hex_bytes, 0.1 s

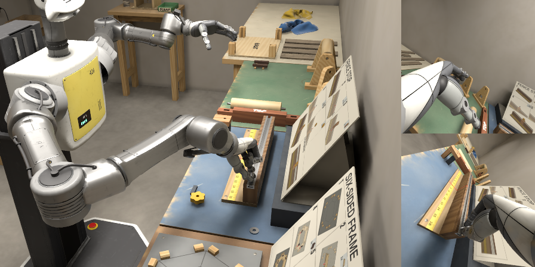R 125 658 929, 41 91 -8, 41 -11 91, 0, tips 17 40 134, 18 58 135, 7 49 68, -11 47 60. L 72 485 1603, 54 38 -75, -84 22 -49, 104, tips 9 10 133, 25 -112 135, 6 -113 135, -11 -113 131. Base. Camera 750, -1 49 87, 100 2 0

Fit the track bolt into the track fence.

800800800800800800FEC800800800800800800800800800800800800800800800800800800000800800800800800800800800800800800800800800800
